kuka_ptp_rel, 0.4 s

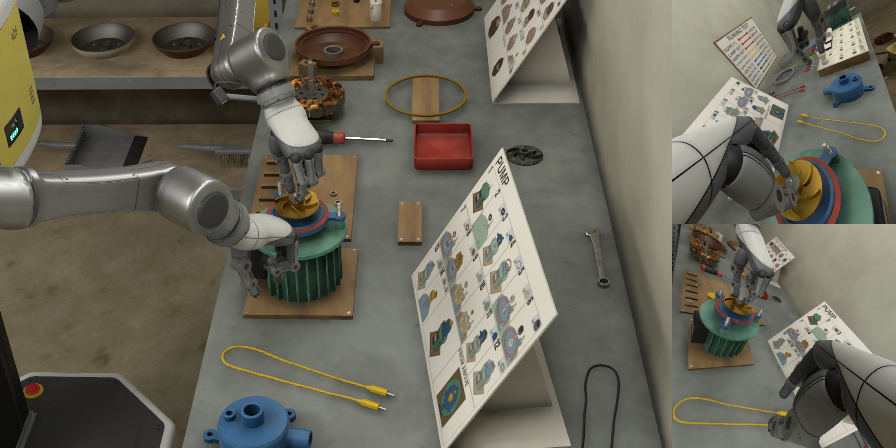R joints 94 91 -105 125 91 -30 7, 577 -325 226, 0 0 -100, 71 70 0, 13, tips 15 30 134, 16 71 135, 7 47 81, -11 43 72. L joints 95 44 -101 117 52 -38 63, 593 -46 195, 2 -1 -100, -61 79 -2, 7, tips 16 -34 134, 17 -67 135, 6 -47 80, -11 -44 72. Torso joints 724. Base. Camera 798 -1569 1246, -7 80 -59, 100 6 -4

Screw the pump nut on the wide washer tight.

R: PTP_REL {A1 0.18, A2 -0.07, A3 0.09, A4 0.00, A5 0.09, A6 -0.23, A7 0.11}
R: GRIP(12.9)
L: PTP_REL {A1 -1.65, A2 -5.80, A3 3.70, A4 2.74, A5 -4.84, A6 -27.93, A7 32.41}
SET_torso({t1 -1.5})
